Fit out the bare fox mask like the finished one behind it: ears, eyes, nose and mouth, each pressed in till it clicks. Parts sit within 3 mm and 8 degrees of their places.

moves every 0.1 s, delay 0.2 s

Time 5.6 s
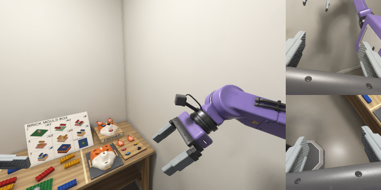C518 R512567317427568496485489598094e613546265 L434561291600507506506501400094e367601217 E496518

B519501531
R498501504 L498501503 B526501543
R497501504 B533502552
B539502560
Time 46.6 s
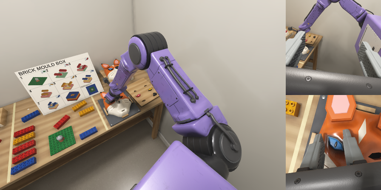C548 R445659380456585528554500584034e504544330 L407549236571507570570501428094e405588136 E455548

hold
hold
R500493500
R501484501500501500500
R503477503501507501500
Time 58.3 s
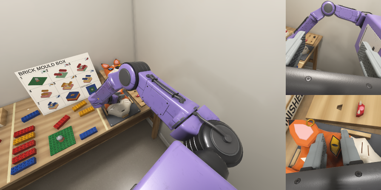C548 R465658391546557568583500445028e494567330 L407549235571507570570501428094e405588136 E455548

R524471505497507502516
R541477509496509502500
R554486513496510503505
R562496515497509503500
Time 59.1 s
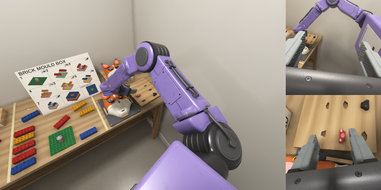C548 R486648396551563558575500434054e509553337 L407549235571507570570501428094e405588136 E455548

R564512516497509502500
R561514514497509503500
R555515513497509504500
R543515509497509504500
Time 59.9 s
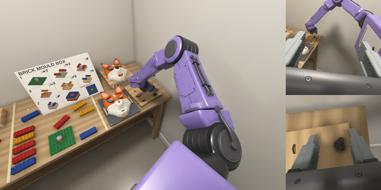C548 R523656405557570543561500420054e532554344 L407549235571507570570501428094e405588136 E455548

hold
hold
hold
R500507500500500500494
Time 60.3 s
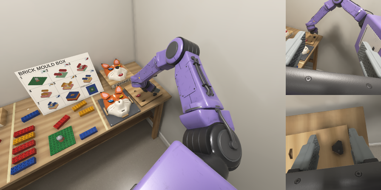C548 R525657405557571542559500419054e534555345 L407549235571507570570501428094e405588136 E455548

R500513500499500500487
R500520499
R500522499500500500497
R500521499
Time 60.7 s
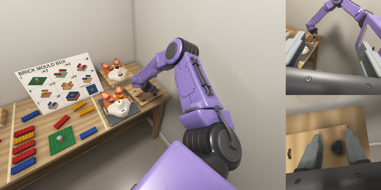C548 R525659405557571542559500419041e533556345 L407549236571507570570501428094e405588136 E455548

R500517500
R500514500
R500511500
hold
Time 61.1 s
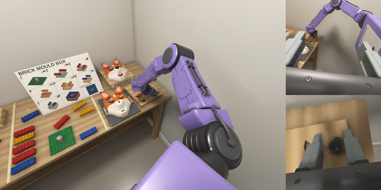C548 R525666405557571541559500419038e531561346 L407549235571507570570501428094e405588136 E455548

hold
R500501500
hold
R500500500500500500462
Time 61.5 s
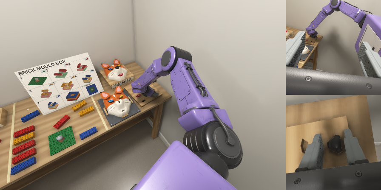C548 R525669405557571542559500419038e531564346 L407549235571507570570501428094e405588136 E455548

hold
hold
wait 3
R500494500
R500487500500499500500
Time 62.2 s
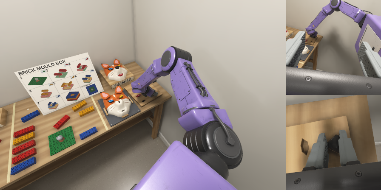C548 R525669405557571542559500419023e530564346 L407549235571507570570501428094e405588136 E455548

R498481500500494500500
R497479500500489500500
R494480500500483500500
R492482500500480500500e510475494
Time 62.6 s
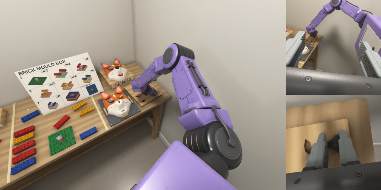C549 R525665405556571544562500421023e532561346 L407549235571507570570501428094e405588135 E455548

R491485499500477500500
R489487498500476499500
R488489497500476500500
R486489497500476500500
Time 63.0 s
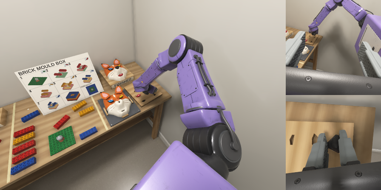C548 R522659405544571555578500437023e536553344 L407549235571507570570501428094e405588136 E455548

R484489496500476500500
R483488495500476500500
R482488494500476500500
R481488493500476500500
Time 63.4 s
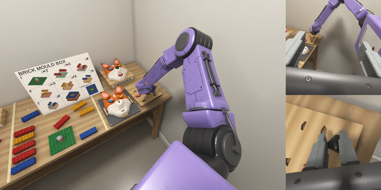C548 R517655404528571565592500461023e540547342 L407549235571507570570501428094e405588136 E455548

R479488492500476500500
R478487491500475500500
R477487490500476500500e514488492
R476488489500476500500e514489493
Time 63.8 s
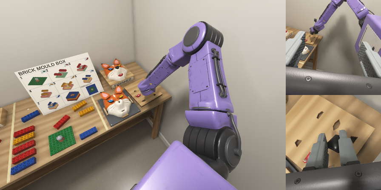C548 R511651402509571570599500488023e545543340 L407549235571507570570501428094e405588136 E455548

R475488489500476500500e514491493
R475488488500475500500e515493494
R475489488500475500500
R475490487500476500500
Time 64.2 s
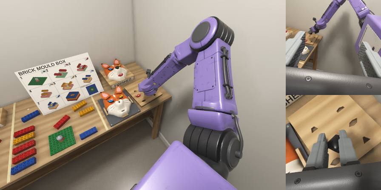C548 R503647398489571570599500515023e549539338 L407549235571507570570501428094e405588136 E455548

R475490487500476500500
R475491487500476500500
R475491487500476500500
R476492487500476501500
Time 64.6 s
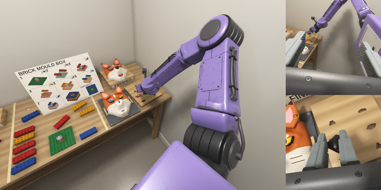C548 R495644394471571564591499542023e554538336 L407549235571507570570501428094e405588136 E455548

R476492487500475501500
R476493486500475500500
R476494486500475500500
R476495485500476500500
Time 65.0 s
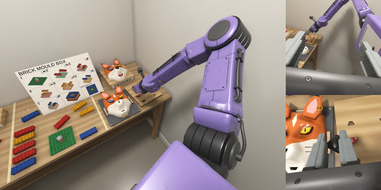C548 R486642390454571554576500565023e559538335 L407549235571507570570501428094e405588136 E455548

R476495485500476500500
R477496485499476500500
R478497485499475500500
R478497486500475500500
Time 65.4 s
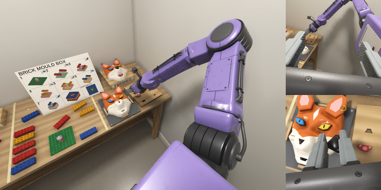C548 R478640385441571539555499584023e562540335 L407549235571507570570501428094e405588136 E455548

R479498486500476500500
R481498486500476501500
R482499487500476501500
R484499487500476500500
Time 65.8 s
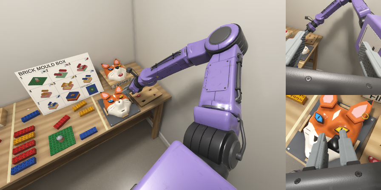C548 R471639380433571521530500596023e562544337 L407549235571507570570501428094e405588136 E455548

R486499488500476500500e497518508
R487499488499476500500
R489500489499475500500
R490500490500476500500
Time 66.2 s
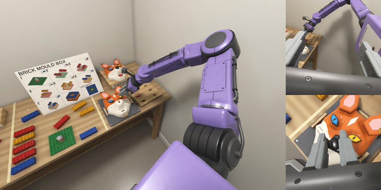C548 R466639376430571502502500600023e561548339 L407549235571507570570501428094e405588136 E455548

R492501491500476500500
R493502491500476500500
R494502491500476501500
R495503492500477501500
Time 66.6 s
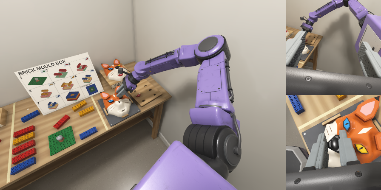C548 R462639373432571482475500597023e558553342 L407549235571507570570501428094e405588136 E455548

R496503494500481500500
R498503496499486500500
R499502498500492500500
hold
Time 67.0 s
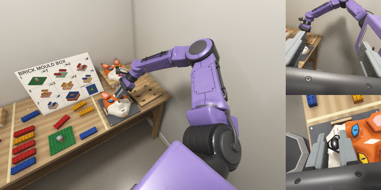C548 R461640371438571466452500588023e552557345 L407549235571507570570501428094e405588136 E455548

R500500499
hold
hold
hold
R501507499
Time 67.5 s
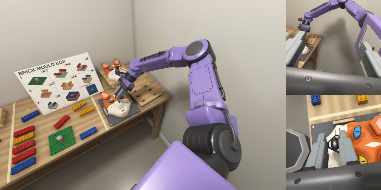C548 R461640370440571463448500585023e550558345 L407549235571507570570501428094e405588136 E455548

R501515499
R501520499
R501520499
R500516500
R500513500
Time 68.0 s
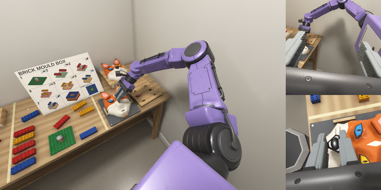C548 R461644370440571463447500585023e549560346 L407549235571507570570501428094e405588136 E455548

R500511499
R501510499
R501511500
R501515500
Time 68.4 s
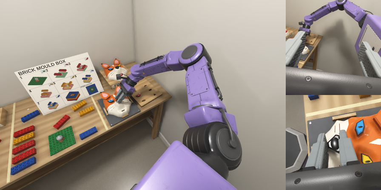C548 R461648370440571463448500585023e548562346 L407549235571507570570501428094e405588136 E455548

R499513501
R500516500
R500517500
R500515500
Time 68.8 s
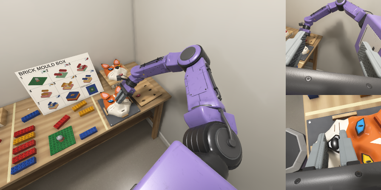C548 R461650371439570463448499585023e547564348 L407549236571507570570501428094e404588137 E455548

R499511500
R499506500
R499503500
R499499500
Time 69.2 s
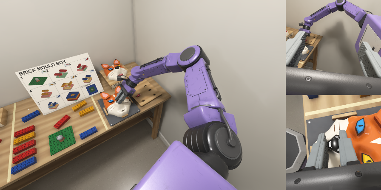C548 R460650371439570463448499585023e546564348 L407549236571507570570501428094e404588137 E455548

R500497500
R500496500
R500496500
R500497500
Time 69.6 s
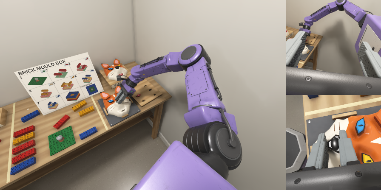C549 R461650370439570463448500585023e547563346 L407549235571507570570501428094e405588135 E455548

R500498500500500500500
hold
hold
R501500500
R501502500
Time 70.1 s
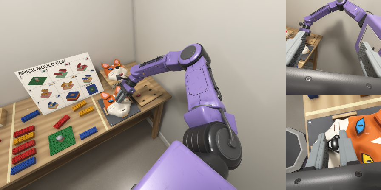C549 R461649370440571463448501585023e547562346 L407549235571507570570501428094e405588135 E455548

hold
R500501500500500500510
hold
hold
hold
